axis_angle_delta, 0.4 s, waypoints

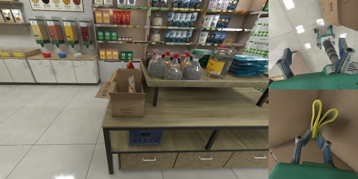R 748 -155 130, 57 13 -81, -79 -19 -59, 9. L 495 189 349, 0 0 -100, 0 -100 0, 116. Base. Camera 40 -3627 533, -88 -2 -47, -4 100 3

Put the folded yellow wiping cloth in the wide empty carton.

right position: -1.2 -0.2 -3.2; rotation: -0.02 0.88 -0.47 0.6; gripper: 0.0
left position: 0.0 0.0 0.0; rotation: -0.90 0.26 -0.35 0.1
base: 0.1 0.0 0.0
